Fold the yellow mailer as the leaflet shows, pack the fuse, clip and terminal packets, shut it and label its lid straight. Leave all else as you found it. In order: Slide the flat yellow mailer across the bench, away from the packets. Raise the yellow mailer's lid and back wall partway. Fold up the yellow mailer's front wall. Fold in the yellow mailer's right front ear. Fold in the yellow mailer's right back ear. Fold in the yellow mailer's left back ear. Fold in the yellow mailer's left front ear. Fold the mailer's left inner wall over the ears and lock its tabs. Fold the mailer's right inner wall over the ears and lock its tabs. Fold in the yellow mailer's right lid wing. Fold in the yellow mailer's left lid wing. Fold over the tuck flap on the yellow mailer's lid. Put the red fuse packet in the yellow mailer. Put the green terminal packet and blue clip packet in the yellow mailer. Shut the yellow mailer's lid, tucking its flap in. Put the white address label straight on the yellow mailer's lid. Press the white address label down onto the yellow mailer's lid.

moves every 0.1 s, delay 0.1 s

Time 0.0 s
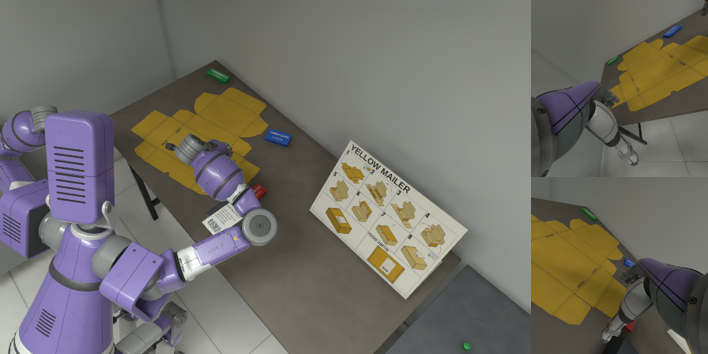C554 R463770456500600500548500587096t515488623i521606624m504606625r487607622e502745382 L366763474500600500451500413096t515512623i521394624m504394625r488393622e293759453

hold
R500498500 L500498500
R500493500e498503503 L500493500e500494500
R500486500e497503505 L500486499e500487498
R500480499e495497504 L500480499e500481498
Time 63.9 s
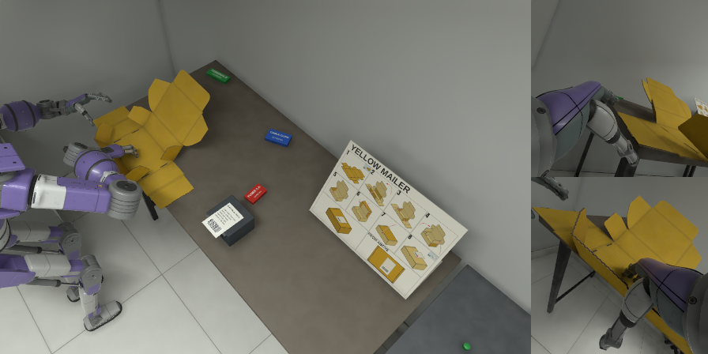C554 R367809485504600506561492579096t515480618i521613620m505620619r487615617e404752409 L335807552586534462450546427096t515512623i521394624m504394626r487393622e238775504

Rm499470505 L513473498500501501500e499500497
Ri500501500 L518470505499505502500e504495514
Rm499473505 L527475507497510504500e513491529
L533479508495515507500t501498501e520485541
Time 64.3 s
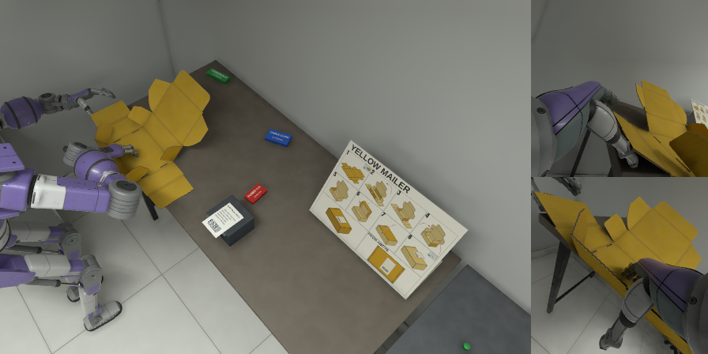C554 R367809485505600506561492579096t515480618i522614619m504613619r487615617e404751409 L342797551583536458445545429096t514513622i521394624m504394626r487393622e238776503

Rm499476505 L533484508494515508500e525481544
Rm499480505 L530488508493512509500
Rm499481506 L527492507491508510500t501499500
Rm499482506 L524496507488502511500t502498500
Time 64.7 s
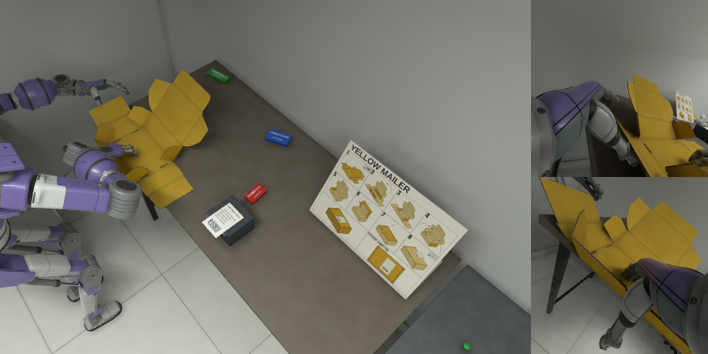C554 R367808485505600507561492579096t515480618i522614619m504609620r487615617e403751409 L353791553570539441429533438096t514512623i521394624m504394626r487393622e248769520

Rm498483506 L521500507486498512500
Rm498484505 L521501506485497513500
Rm498484505 L521502506486496513500t502499501
Rm499485505 L521502506485496513500
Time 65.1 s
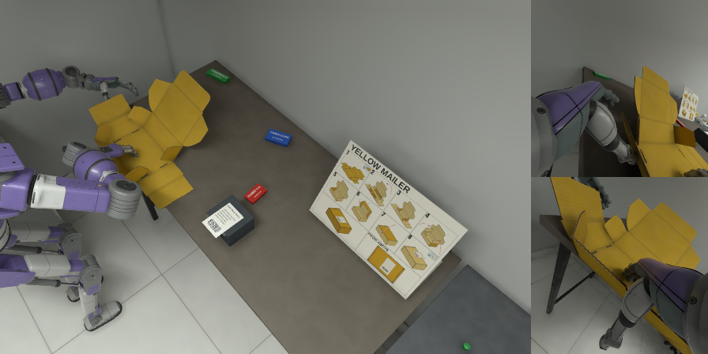C554 R367808485505600507561491579096t515480618i522614619m504610622r487615617e403751409 L363790556562538432425505434096t515511623i521394624m504394626r487393622e256763528

Rm499486505 L520502506485496512500
Rm499487504 L520502505486497511500
Rm499487504 L518502505488497510500t503498501
Rm499488504 L512502503493498507500
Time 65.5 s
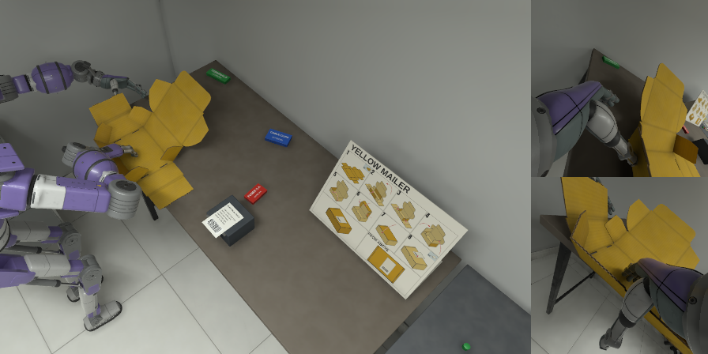C554 R367808485505600507561491579096t515480618i522614619m504611622r487615617e403751409 L371790557560533427429478433096t514512623i521394624m504394626r487393622e264758534

Rm499489504 L506501502497499504500
Rm499490504
Rm499490504
Rm499491504
